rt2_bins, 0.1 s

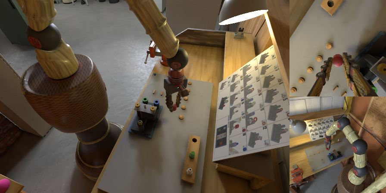R 506 -334 885, 1 0 -100, -100 -4 -1, 30. Base. Camera 244 -775 1522, 17 65 -74, 94 -34 -8

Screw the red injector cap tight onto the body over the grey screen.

0 115 126 140 128 128 135 208 128 128 128
